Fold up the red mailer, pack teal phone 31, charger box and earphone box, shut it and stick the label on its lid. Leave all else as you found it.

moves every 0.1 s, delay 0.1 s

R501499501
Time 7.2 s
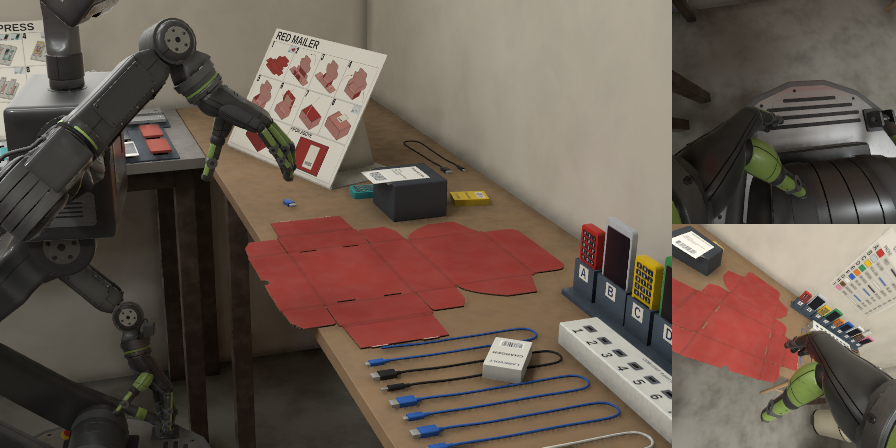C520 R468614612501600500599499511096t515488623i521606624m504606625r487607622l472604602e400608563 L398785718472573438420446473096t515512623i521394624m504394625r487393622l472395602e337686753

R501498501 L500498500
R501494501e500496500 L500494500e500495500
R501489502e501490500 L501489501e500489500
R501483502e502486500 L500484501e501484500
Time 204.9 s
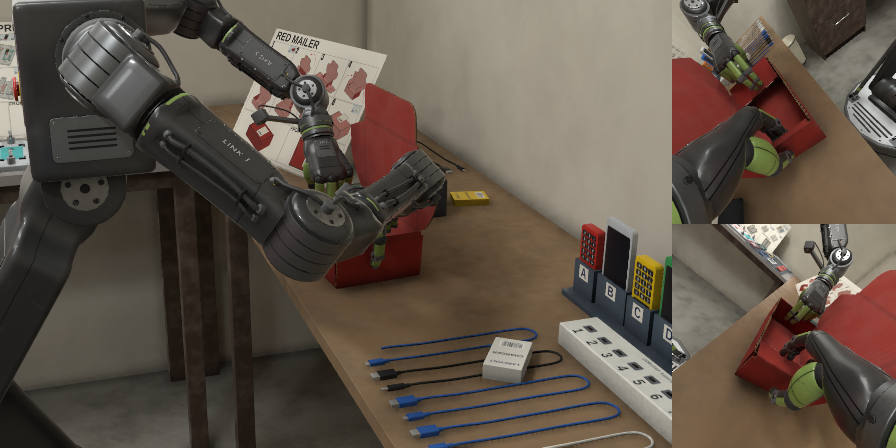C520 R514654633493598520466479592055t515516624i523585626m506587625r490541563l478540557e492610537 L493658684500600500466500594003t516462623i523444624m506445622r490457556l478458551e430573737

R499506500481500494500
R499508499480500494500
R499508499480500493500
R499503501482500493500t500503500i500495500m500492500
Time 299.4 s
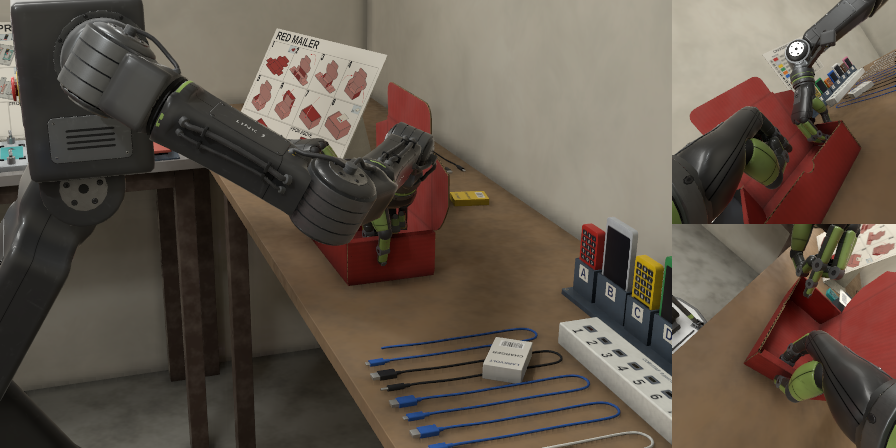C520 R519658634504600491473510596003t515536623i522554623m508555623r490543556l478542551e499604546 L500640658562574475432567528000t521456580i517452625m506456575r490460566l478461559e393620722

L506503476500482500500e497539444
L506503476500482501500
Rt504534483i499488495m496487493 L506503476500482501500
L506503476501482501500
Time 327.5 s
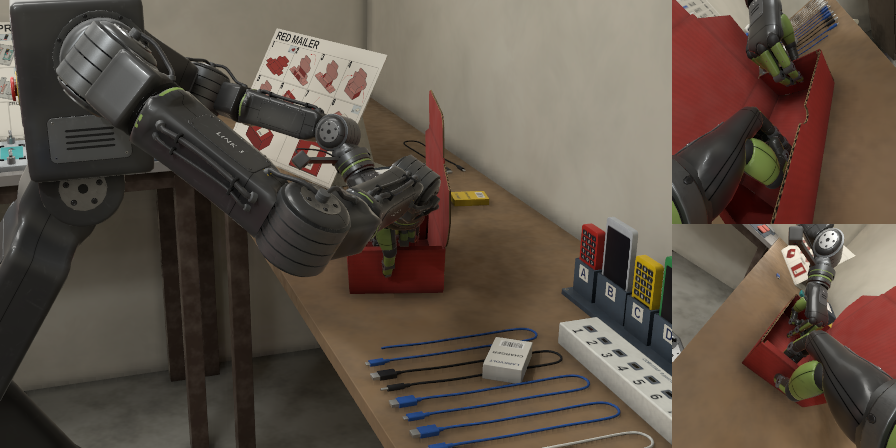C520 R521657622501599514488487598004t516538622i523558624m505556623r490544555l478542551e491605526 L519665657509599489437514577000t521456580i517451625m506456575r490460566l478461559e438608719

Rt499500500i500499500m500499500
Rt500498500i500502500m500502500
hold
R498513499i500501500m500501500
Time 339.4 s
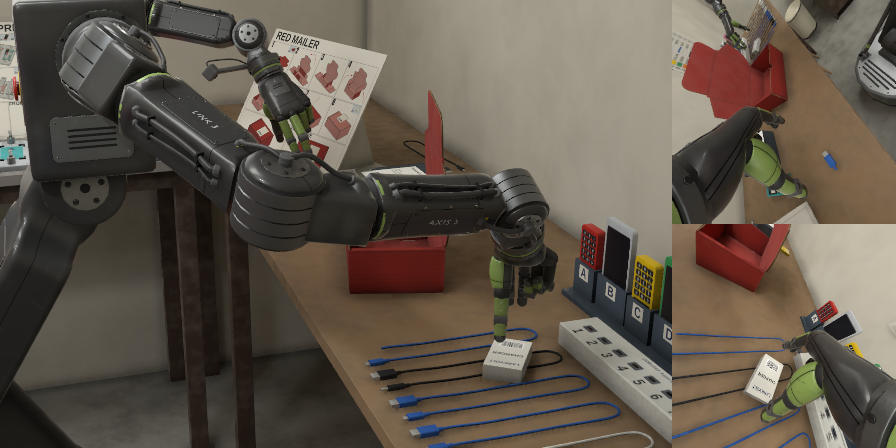C520 R559649558500600500533499594096t515488623i524603625m507606625r490540566l479539560e485590507 L479636722524595518458493591096t516512623i524395625m506394625r490460566l479461559e388573743

R500520503
R499516500t500501500i500501500m500499500
R499513500
R499512500t500502500i500498500m500497500
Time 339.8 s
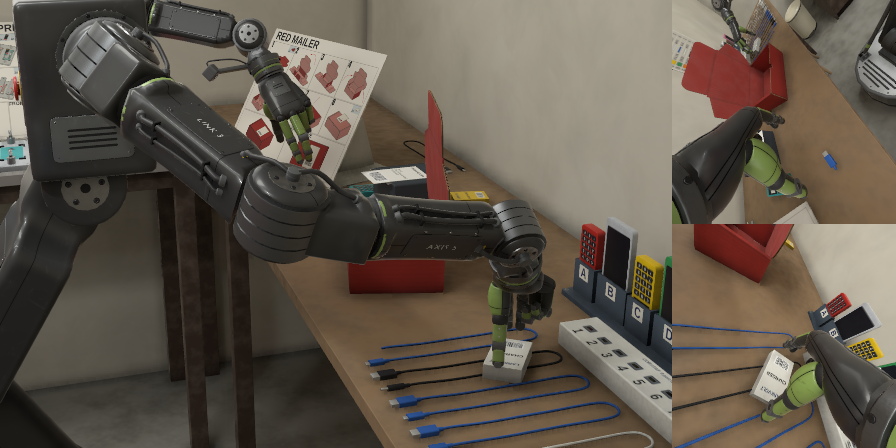C520 R559658560500600500533500594096t515488623i524604625m507606625r490540566l479539560e485594509 L479636722524595518458493591096t516512623i524395625m506394625r490460566l479461559e388573743

R499509500t500502500i500498500
R499506500t500502501i500499500
hold
hold
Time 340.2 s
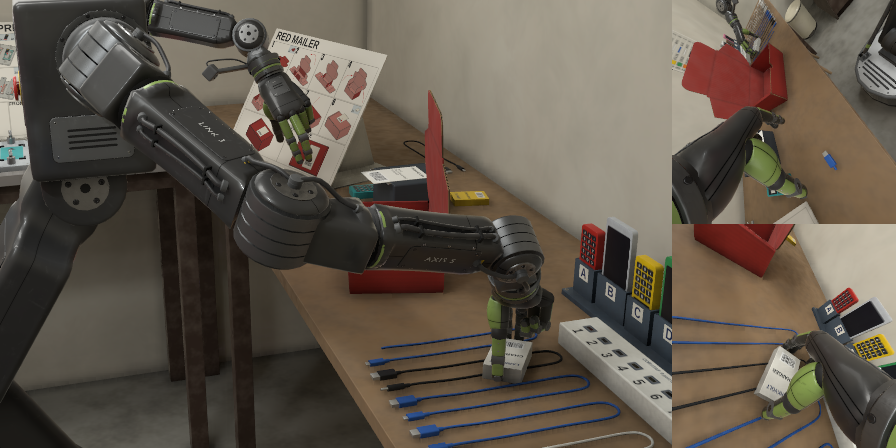C520 R559663560500600500533500594096t515491623i524602625m507603625r490540566l479539560e485596511 L479636722524595518458493591096t516512623i524395625m506394625r490460566l479461559e388573743

Rt500508500i500493500m500494500
Rt500509501i500494501m500497500
Rt500519503i500490502m500490501r500500498l500500498
Rt500504500i500495500m500495500r499500500l500499500
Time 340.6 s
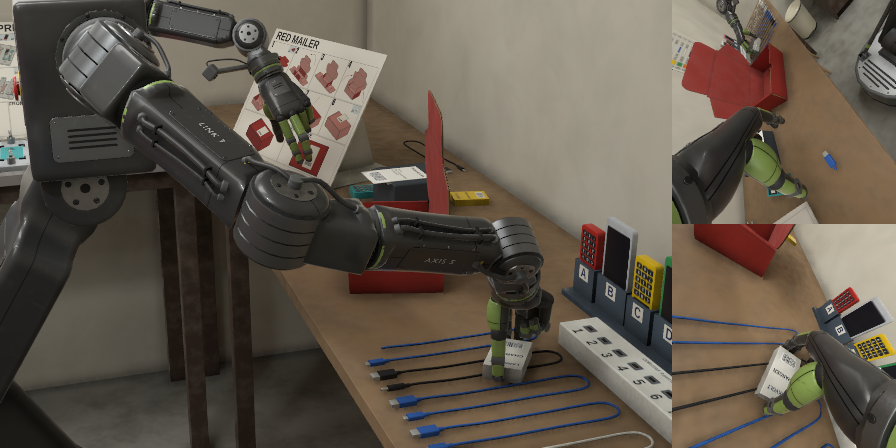C520 R559664560500600500533500594085t515497625i524597625m507599625r490540566l479539560e485596511 L479636722524595518458493591096t516512623i524395625m506394625r490460566l479461559e388573743

Rt500496499i500501500m499500500
Rt500515501i499493501m500493500r500500499l500500499
Rt501536499i499485502m500485499r500500497l501500498
Rt503548495i499477501m500477498l501501497
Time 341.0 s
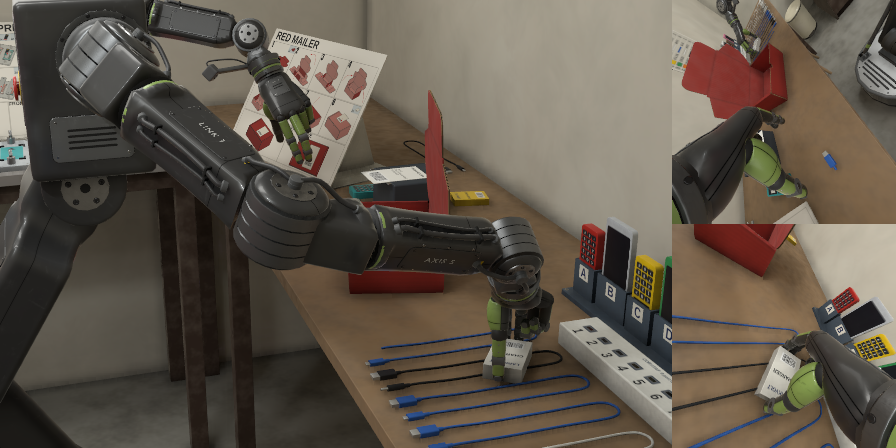C520 R559664560500600500533500594084t515498625i524597626m506596625r490540566l479539560e485596511 L479636722524595518458493591096t516512623i524395625m506394625r490460566l479461559e388573743

Rt503545494i499476501m499476497r500500497
Rt503544493i498475500m499475497r500500497l501500497
Rl500500498
Rr500500497l500500498
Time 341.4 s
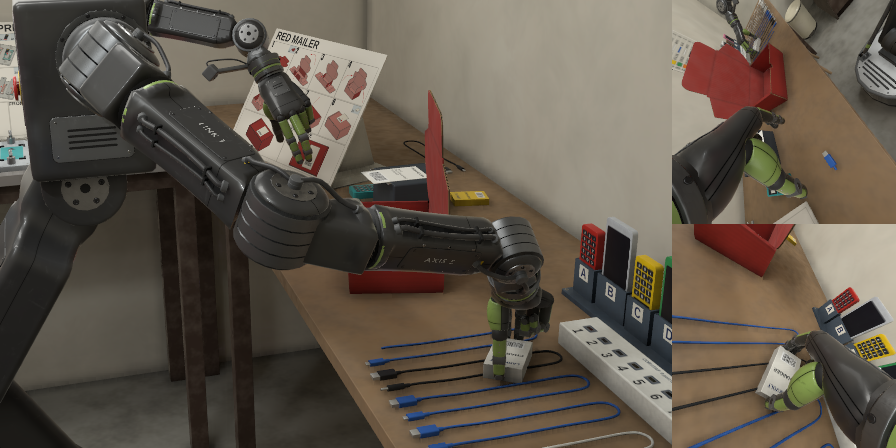C520 R559664560500600500533500594077t515503626i524595626m506595625r490540562l479539556e485596511 L479636722524595518458493591096t516512623i524395625m506394625r490460566l479461559e388573743

Ri499477500m500477497l500500498
Rr500501497l500501498
R499498499
R499492499
R499484500r500501499l500501498
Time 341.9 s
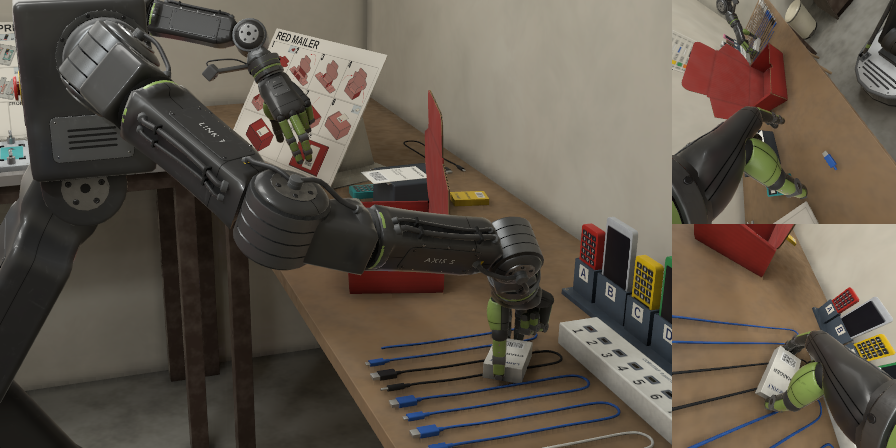C520 R558663560500600500533500594077t515502625i523594626m506594626r490541558l478540553e485596511 L479636722524595518458493591096t516512623i524395625m506394625r490460566l479461559e388573743

R500473500
R499465500e502483492
R499461499r500501499l500501500
R499463500
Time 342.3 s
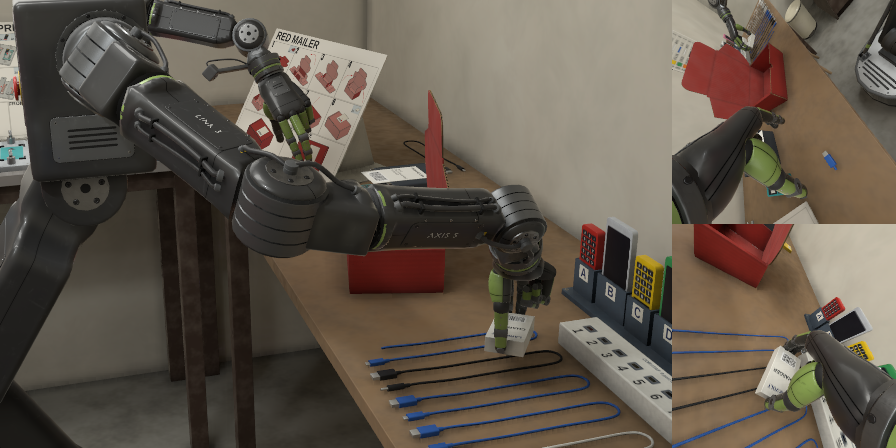C520 R559654560501600500533500594077t515502625i524594626m506594626r490542557l478541551e485592508 L479636722524595518458493591096t516512623i524395625m506394625r490460566l479461559e388573743

R499476500
hold
hold
hold
hold
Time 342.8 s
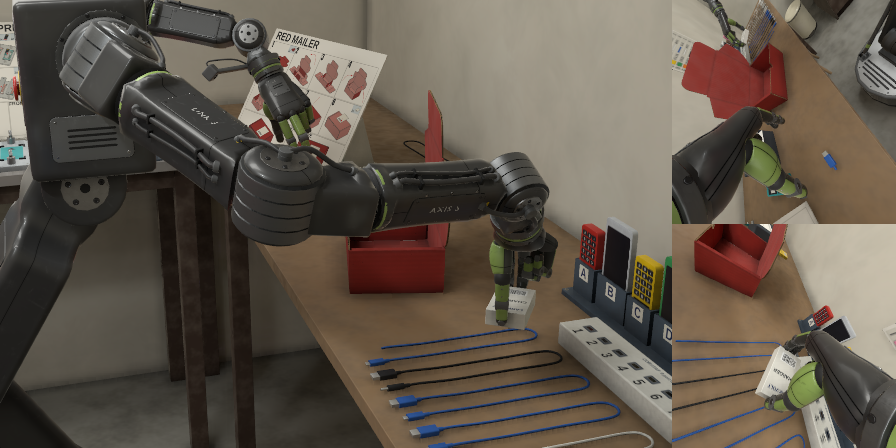C520 R558644559500600500533500594077t515502625i524594626m506594626r490542556l478542551e485588506 L479636722524595518458493591096t516512623i524395625m506394625r490460566l479461559e388573743

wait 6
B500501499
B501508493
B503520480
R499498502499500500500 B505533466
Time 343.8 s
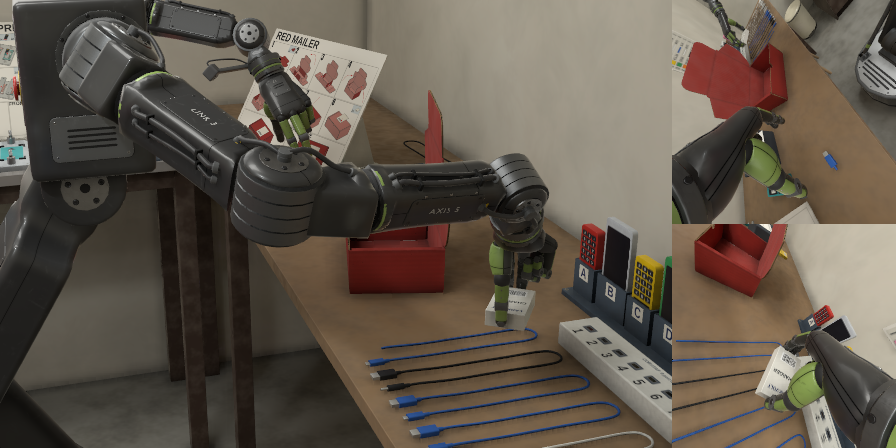C520 R558644559500600501534499594077t515502625i524594626m506594626r490542556l478542551e484588506 L480636722524595518459493591096t516512623i524395625m506394625r490460566l479461559e389573744

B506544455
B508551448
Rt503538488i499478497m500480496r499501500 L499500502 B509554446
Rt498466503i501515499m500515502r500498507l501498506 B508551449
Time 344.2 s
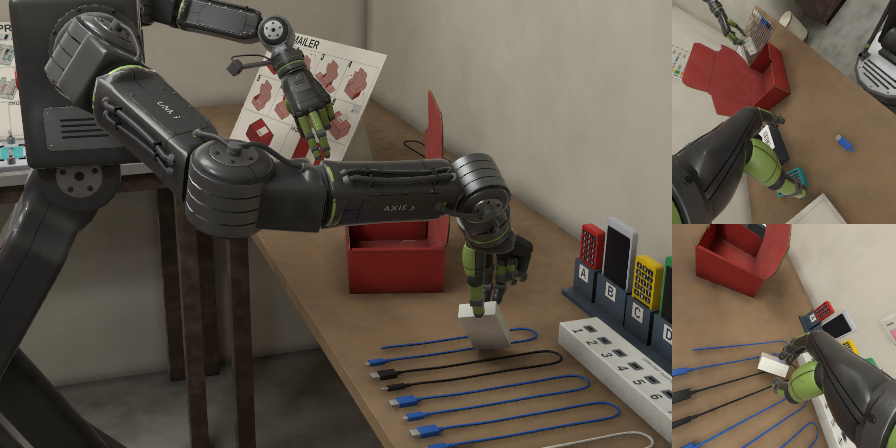C520 R548644559500600500545500589021t517539621i522574626m506574623r490542556l478542551e469588515 L491636730526595515470493595096t516512623i524395625m506394625r490460566l479461559e403573762

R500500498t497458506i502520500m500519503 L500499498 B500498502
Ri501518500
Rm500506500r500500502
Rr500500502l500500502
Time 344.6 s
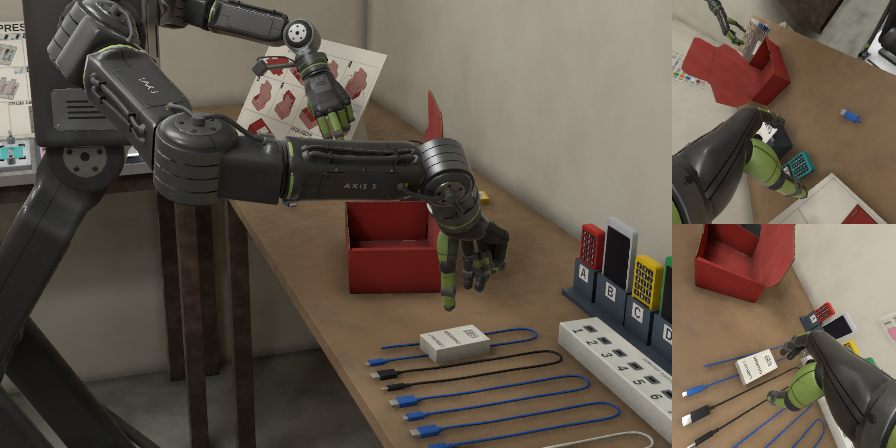C520 R543642563500600497552502586061t515511625i524587626m506587625r490540562l479540556e460588518 L499640739526596511477495597096t516512623i524395625m506394625r490460566l479461559e410573770

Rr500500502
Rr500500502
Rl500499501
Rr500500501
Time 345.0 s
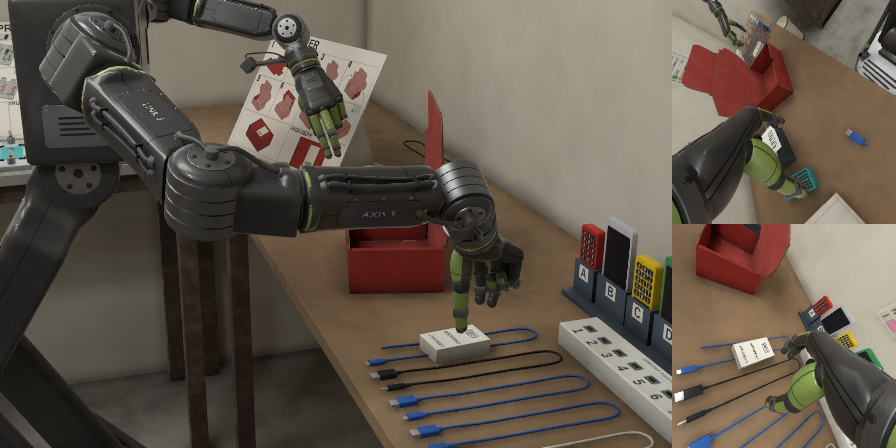C520 R547644557500600500548500587071t515504624i523590625m506590625r490540565l478540559e465588517 L495636731526595515474492596096t516512623i524395625m506394625r490460566l479461559e408573767

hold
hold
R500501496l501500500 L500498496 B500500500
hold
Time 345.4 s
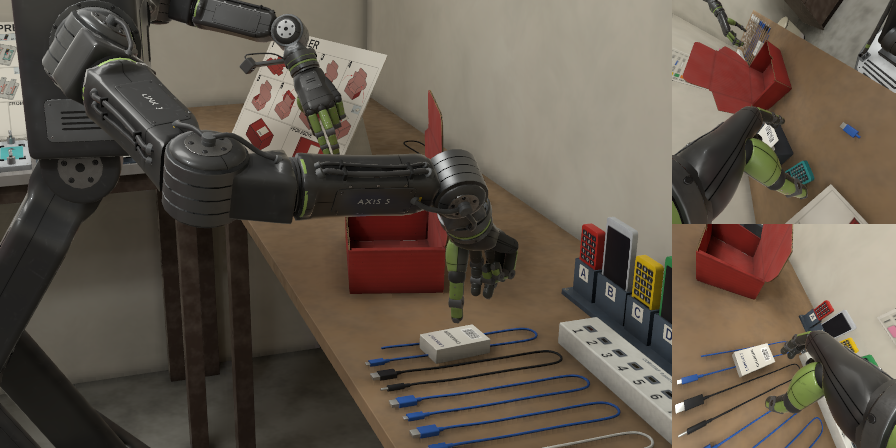C520 R545643558500600500549500587071t515504624i523590625m506590625r490540566l478539559e464587518 L494636733526595514474493596096t516512623i524395625m506394625r490460566l479461559e408573768

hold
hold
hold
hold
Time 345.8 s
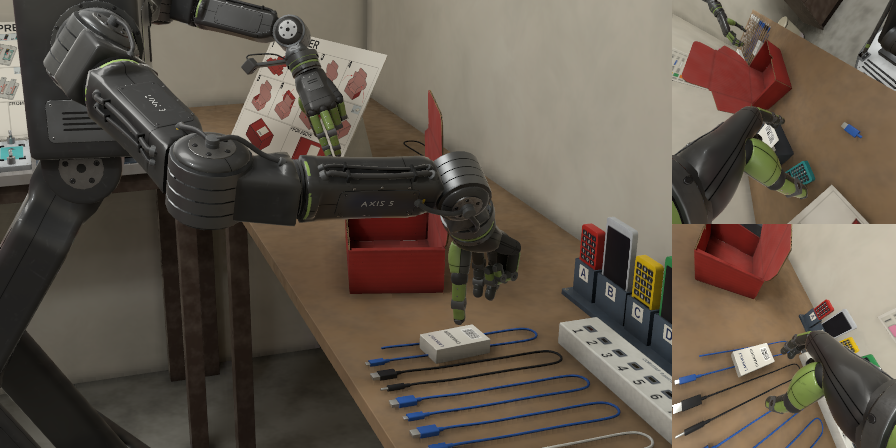C520 R546644559500600500549500587071t515504624i523590625m506590625r490540566l479539559e465588518 L495637733526595514474493596096t516512623i524395625m506394625r490460566l479461559e408573768

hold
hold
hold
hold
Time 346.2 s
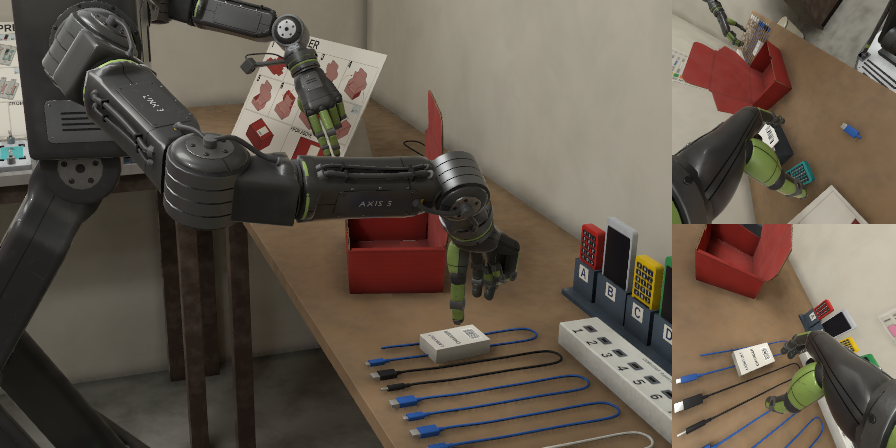C520 R546644559500600500549500587071t515504624i523590625m506590625r490540566l479539559e465588518 L495637733526595514474493596096t516512623i524395625m506394625r490460566l479461559e408573768

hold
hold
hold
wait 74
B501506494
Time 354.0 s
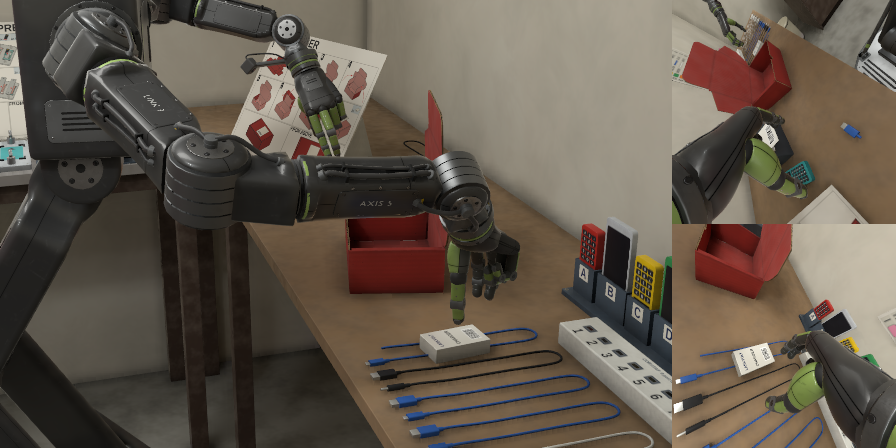C520 R546644559500600500549500587071t515504624i523590625m506590625r490540566l479539559e465588518 L495637733526595514474493596096t516512623i524395625m506394625r490460566l479461559e408573768

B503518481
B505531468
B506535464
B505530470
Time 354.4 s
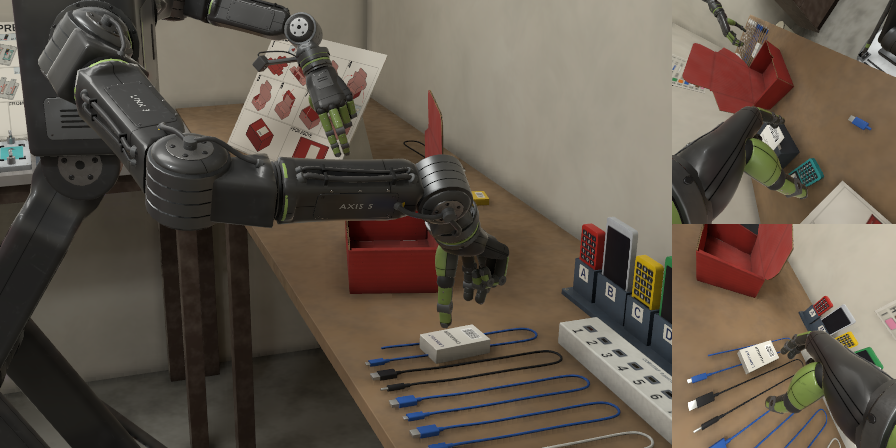C520 R542644557500600500553500585071t515504624i523590625m506590625r490540566l479539559e459587522 L500636734527595513479492597096t516512623i524395625m506394625r490460566l479461559e415573774

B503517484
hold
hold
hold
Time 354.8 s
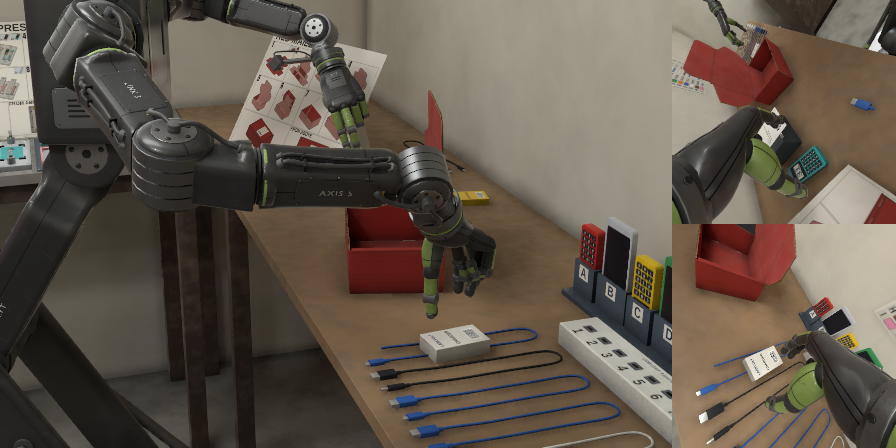C520 R539643560500600500558500582071t515504624i523590625m506590625r490540566l479539559e453588528 L506637739527596511484493599096t516512623i524395625m506394625r490460566l479461559e424573782

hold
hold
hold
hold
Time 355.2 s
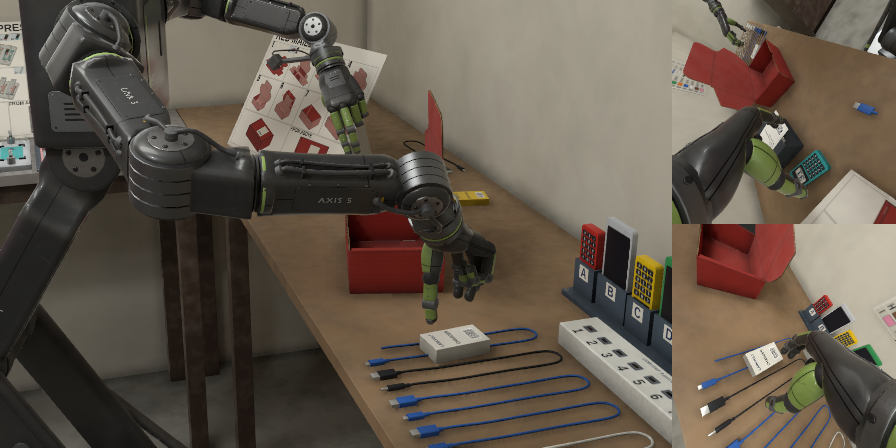C520 R538644559500600500558500582071t515504624i523590625m506590625r490540566l479539559e453588527 L506637738528595511484493599096t516512623i524395625m506394625r490460566l479461559e424573782

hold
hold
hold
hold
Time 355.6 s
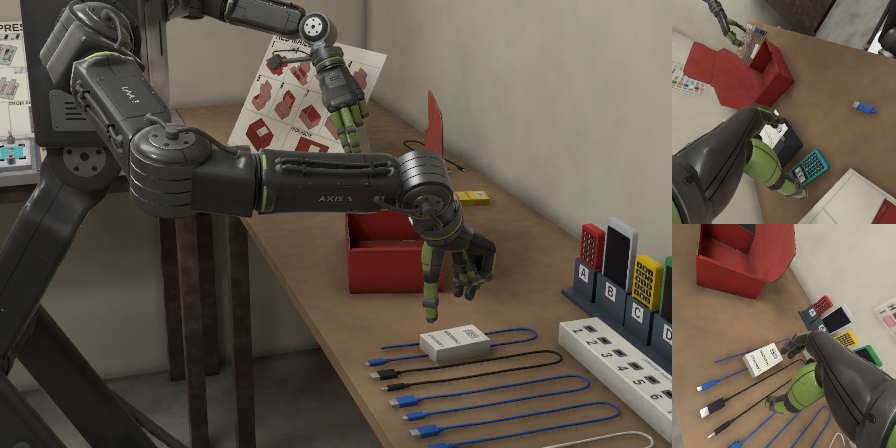C520 R538644559500600500558500582071t515504624i523590625m506590625r490540566l479539559e453587527 L506637738528595511484493599096t516512623i524395625m506394625r490460566l479461559e424573782

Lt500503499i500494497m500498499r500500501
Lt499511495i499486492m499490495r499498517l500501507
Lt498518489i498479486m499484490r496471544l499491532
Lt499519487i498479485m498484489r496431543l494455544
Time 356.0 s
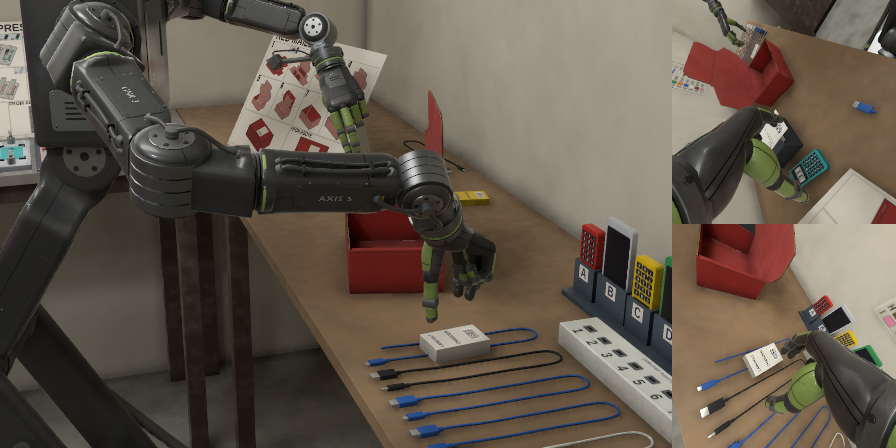C520 R538644559500600500558500582071t515504624i523590625m506590625r490540566l479539559e453588527 L506637738528595511484493599096t515520620i523388622m506388622r489460577l479463564e424573782

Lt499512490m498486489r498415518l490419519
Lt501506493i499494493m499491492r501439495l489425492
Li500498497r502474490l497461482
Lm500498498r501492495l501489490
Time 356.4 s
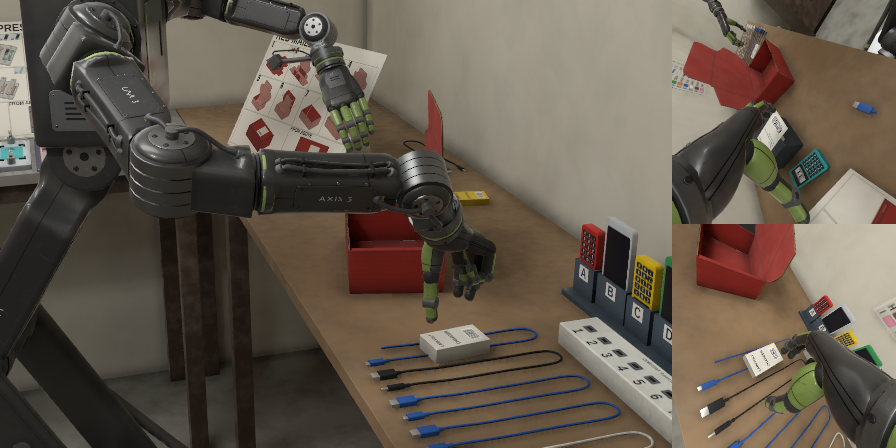C520 R538644559500600500558500582071t515504624i523590625m506590625r490540566l479539559e453588527 L506637738528595511484493599096t515536607i521371608m504371609r487374608l468382591e424573782

R499499501500501500500t500493500i500507500m500507500 L500500500500498500500t500496504i500504504m500504504r500503503l503500500
R501500505500506500500t500484498i500515499m500516500 L502501501498492501500t500496505
R502502508500510500500 L504502502497485501500i500505504m500505504
R502503510500512500500t500491499i500508499 L505503503497482501500t500499501i500501501m500501500
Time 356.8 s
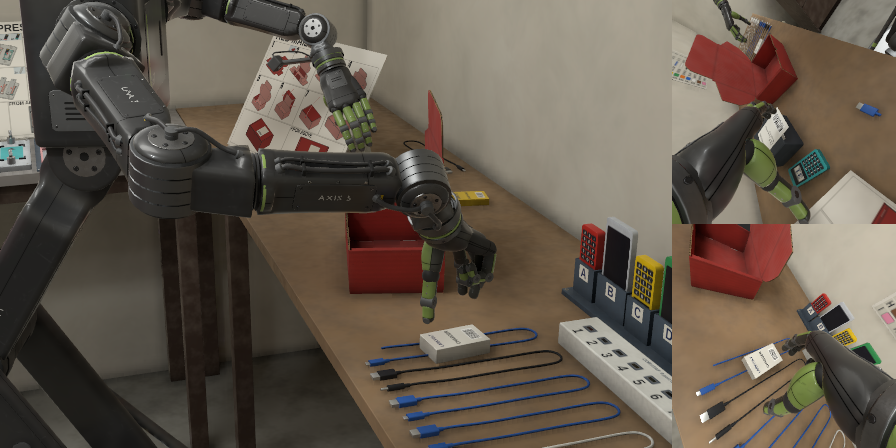C520 R539644561500600500562500578093t515493624i524601625m506602626r490540566l479539559e453588527 L507637738526596512476495597096t515533610i521374611m504374612r487374609l471379588e424573782

R501502510500513500500 L505503502497482501500t500493504i500505503m500503501
R502502510500513500500 L505503502496482501500t500499501i500501501m500500501
R502502509500512500500 L505503502496481501500t500495503i500503502m500501501
R502503510500512500500 L506503502497481501500t500488506i500507503m500504502
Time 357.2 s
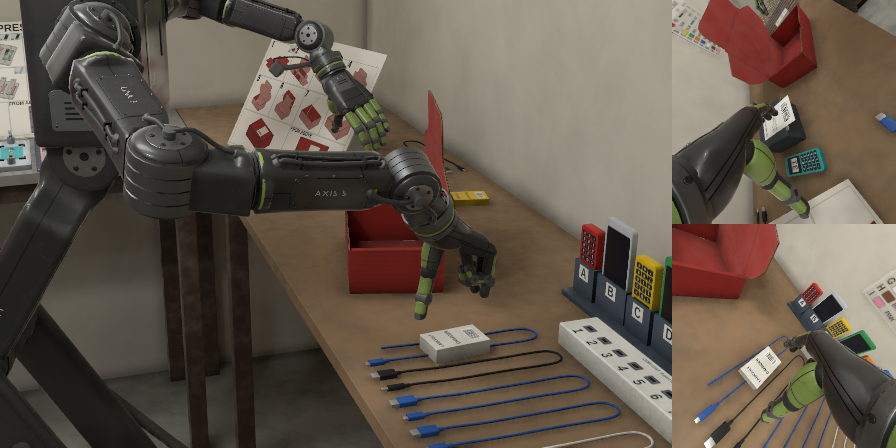C520 R540645564500600500574500567096t515487623i524606624m506606625r490540566l479539559e452588527 L509639739521597513454498589096t515528613i521378613m504376613r487375610l471379589e423573782

R502503509500513499500 L506503502497482501500t500502499i500499499m500499500
R502502510500513499500 L505502502496482501500m500499500
R502502509500513500500 L505502502496482501500
R502502510500512500500 L506503502497482501500
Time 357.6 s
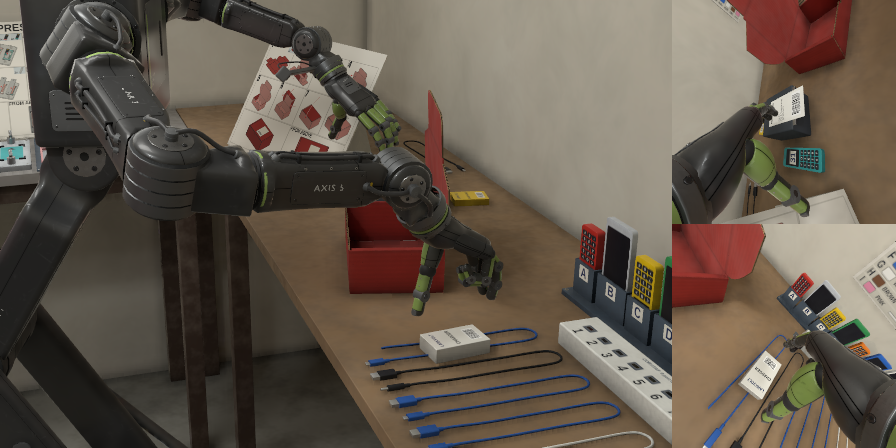C520 R541647569500600500587500550096t515488623i524606624m506606625r490540566l479539559e452588527 L512641740515598513429502570096t515529613i521377612m504376614r487375610l471379589e423573782

R502502509500511500500 L506503502497481501500
R501501505500507500500 L506503502497481501500
L506503502496482501500
R499498500 L505503502496482501500
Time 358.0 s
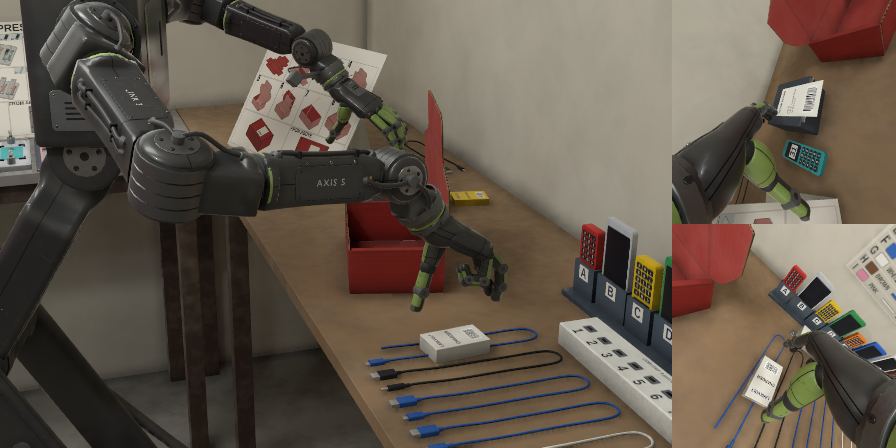C520 R542648572500600500593500538096t515488623i524606624m506606625r490540566l479539559e453589528 L515643741510599511412503548096t515531612i521376612m504376614r487375610l471379589e424575782

L505503503497481501500
L506503502497481501500
L506503502497482501500
L506503502497482501500
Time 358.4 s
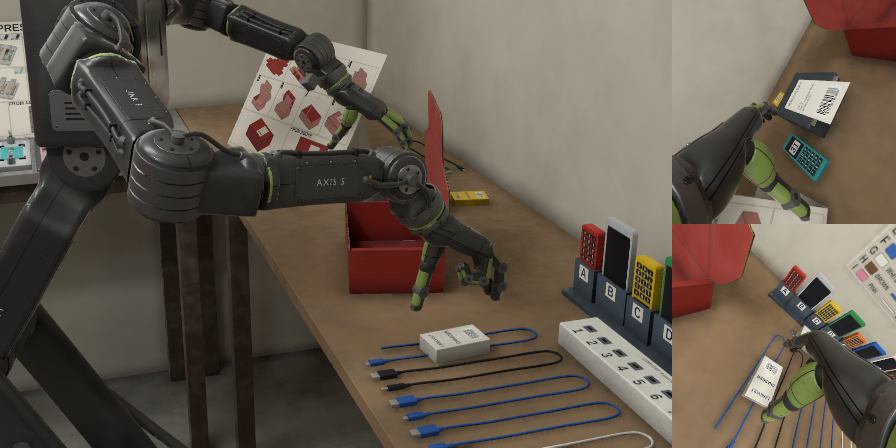C520 R542648572500600500592500538096t515488623i524606624m506606625r490540566l479539559e453589528 L517645742505600508403503522096t515531612i521376612m504376614r487375610l471379589e427578781

L506503502496481501500
L506504502496481501500
L505504503497482501500
L505504502497482501500
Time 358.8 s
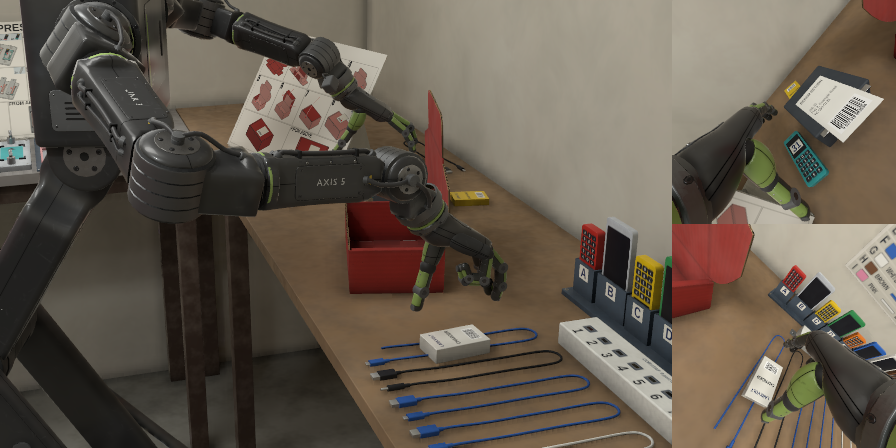C520 R542648572500600500592500538096t515488623i524606624m506606625r490540566l479539559e453589528 L520647743502600503400502494096t515531612i521376612m504376614r487375610l471379589e430582779

L505503502497483501500e511508495
L503502501499490501500
hold
L499499500500500500500
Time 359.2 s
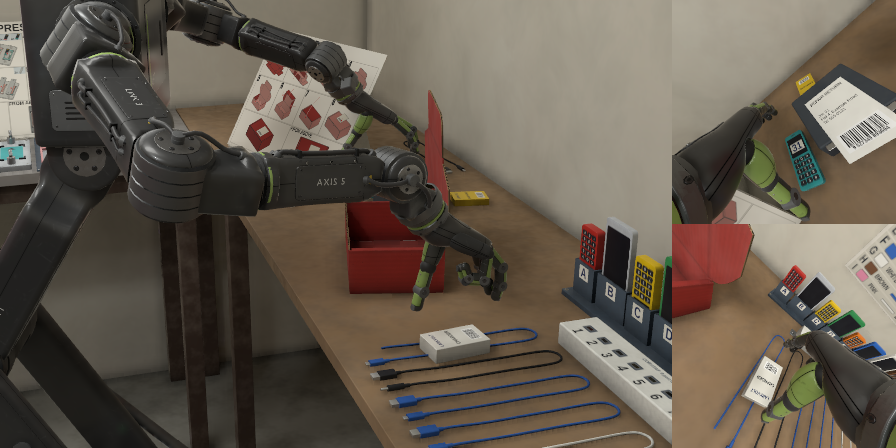C520 R542648572500600500592500538096t515488623i524606624m506606625r490540566l479539559e453589528 L522648744500600500403500475096t515531612i521376612m504376614r487375610l471379589e434585778

hold
R499499500 L499503500t500496503i500504504m500504503r500504503l501503503
L500522500500503500500
L500538499500504500500t500496502i500501500m500501500l501503503
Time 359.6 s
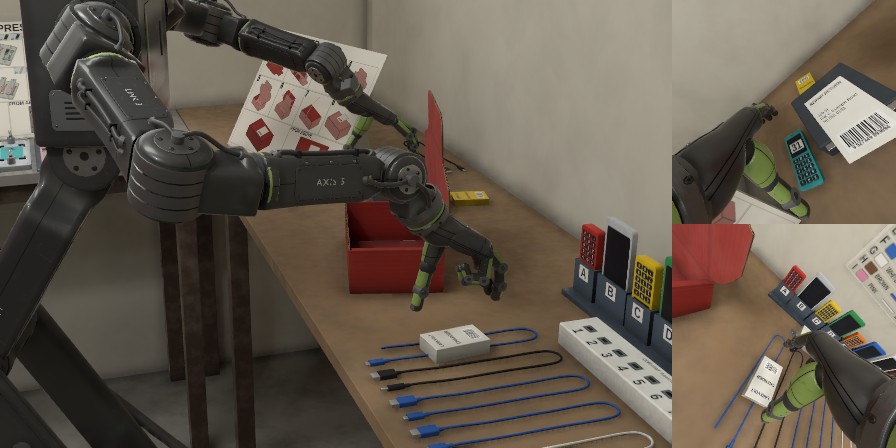C520 R542648572500600500592500538096t515488623i524606624m506606625r490540566l479539559e453589528 L522650744500600500403500476096t515529614i521378614m504378615r487377611l471381590e434586777

L499534499t500484507i500507502m500505501
L499522499500501499500t500498501i500503503m500503503r500503502l500503503
L499514499t500501500i500501502
L498511500t500503499i500497499m500498500
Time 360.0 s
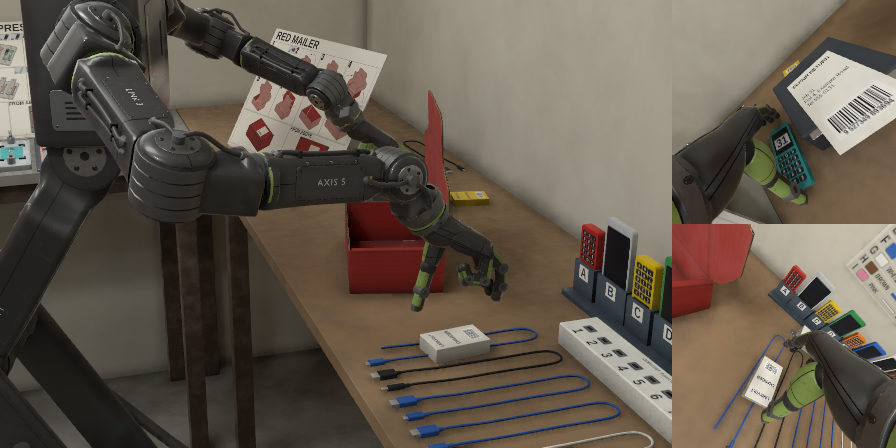C520 R543648572500600500592500538096t515488623i524606624m506606625r490540566l479539559e453589528 L522662744500600500402500479096t515519619i521383616m504382617r488380613l472383593e435591775

L499506500t500491503i500505502m500503501r500501501
Lt500501500i500501501m500501500
Lt500503499i500501501
Lt500501500i500505503m500506504r500507504l500507505
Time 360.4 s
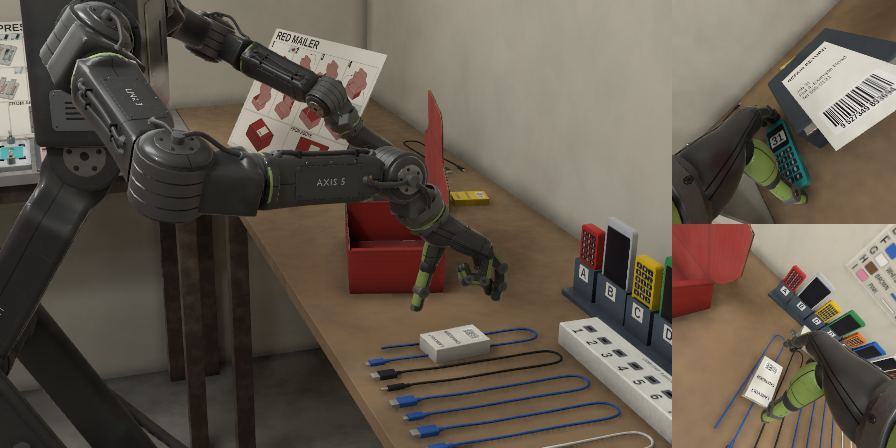C520 R542648572500600500592500538096t515488623i524606624m506606625r490540566l479539559e453589528 L522666744500600500402500479096t515520618i521384618m504383619r488382615l472385594e435593775

Lt500490505i500513507m500511507r500512507l500511508
Lm500512506r500512506l500510507
Lt500492504i500503502m500505503r500505503l500505503
Lt500498500i500502501m500501500r500499500l500503502
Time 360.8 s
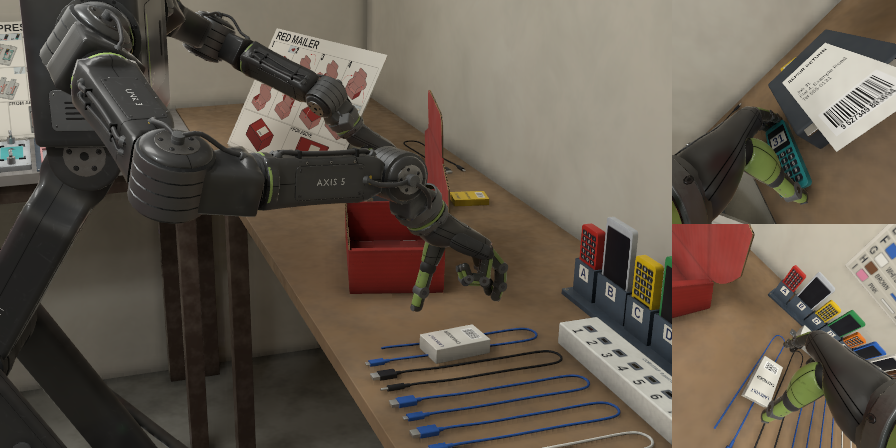C520 R542648572500600500592500538096t515488623i524606624m506606625r490540566l479539559e453589528 L522665744501600500402501479096t515518620i521391623m504392625r488393621l472396602e435593775

Lt500480504i500511503m500504500r500502500
Lt501463505i499522506m500510501r500506501
Lt501451502i499528505m500514501r500507502
Lt501453502
L499500500t501453502i500529506m500515502l501501500
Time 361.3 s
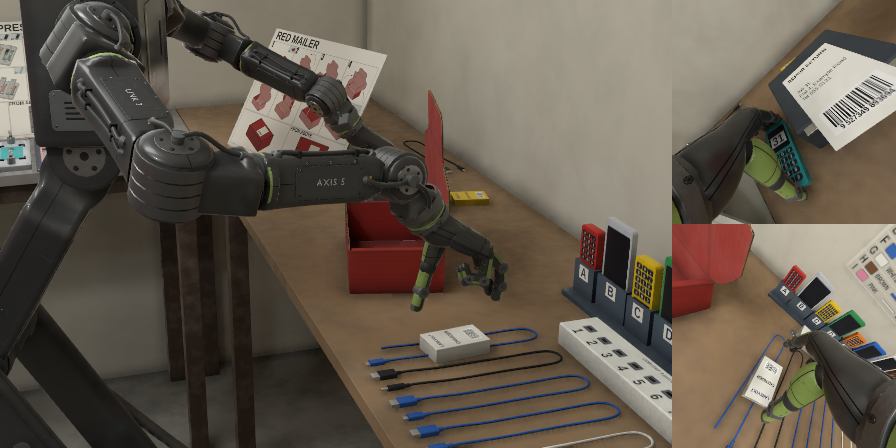C520 R542648572500600500592500538096t515488623i524606624m506606625r490540566l479539559e453589528 L522665744501600500402501479096t515515621i521391623m504392624r487392621l472398604e435593775

L499500500r501508502
hold
hold
Lt500458502i499526506m500514501r501507502
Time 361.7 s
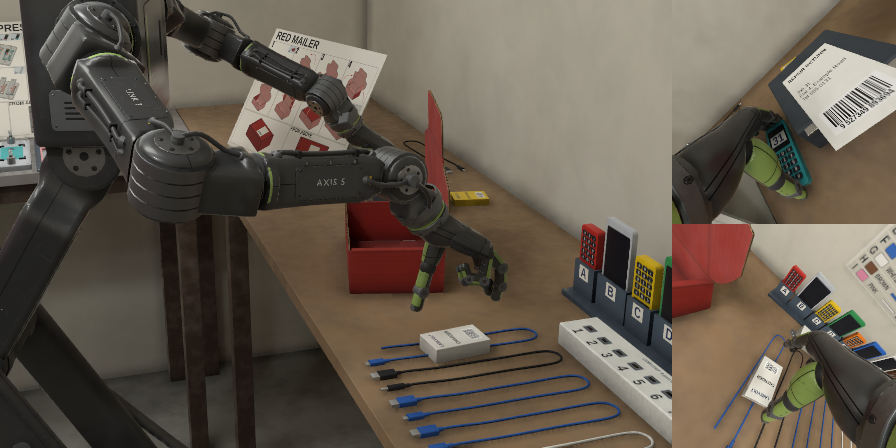C520 R542648572500600500592500538096t515488623i524606624m506606625r490540566l479539559e453589528 L522665743500600500402500479096t515514622i521390623m504391624r487392621l472399604e435593775

L499499500t499468503i499521505m500512501r501506501
L500494500t499478503i500517505m500509501r501505501
L500485500t498487502i500513504m500507501r501504501
L500472500t498489502i500512504m501506501
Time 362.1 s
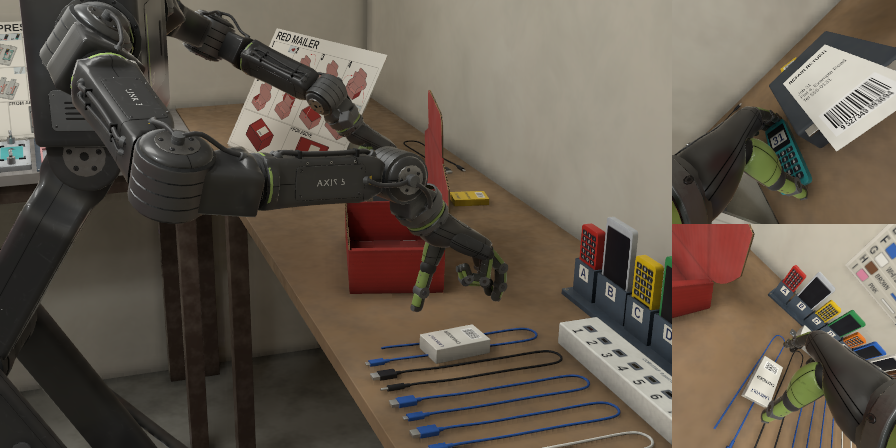C520 R543648572500600500592500538096t515488623i524606624m506606625r490540566l479539559e453589528 L522664743500600500402500479096t516514622i521389622m504390624r487391621l472399604e435592775

L499463500t497491501i500512504m501507501
L499460500t497492501i500511504
L499463500t497494501m500506501r500504501
L499478500t497496500i500509503m500505501r500502501
